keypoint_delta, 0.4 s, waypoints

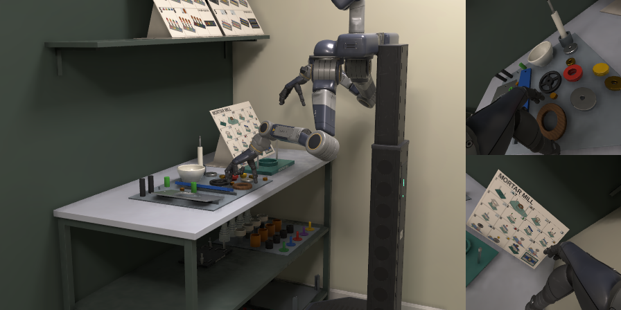R 287 369 3058, 0 100 0, -89 0 46, 96, tips 15 -12 123, 21 106 124, 4 106 125, -13 107 122, -28 104 102. L 33 606 2461, 0 100 0, 98 0 -22, 92, tips 15 6 124, 24 -100 125, 6 -101 125, -10 -40 66, -22 -39 59. Base. Camera 644, 0 20 98, 100 1 0

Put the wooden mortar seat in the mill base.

R500500500500500500500500500 L499516499496500502505500500t500499500i500501500m500501500r500500500l501500500 B500500500
